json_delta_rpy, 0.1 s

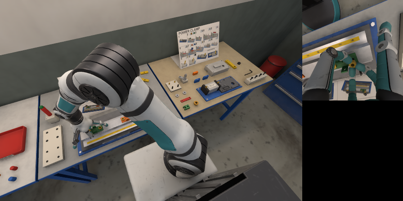R 409 370 90, 0 0 -100, 95 30 0, 14, tips 0 -16 133, 98 -32 141, 9 12 133, -9 12 132, -93 -30 143. Base. Head -23 55. Camera 7 161 818, 52 -23 -82, -40 -92 0

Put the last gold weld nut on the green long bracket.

{"arm": {"position": {"x": 0.3, "y": 0.4, "z": -4.7}, "grip": 0.00}}
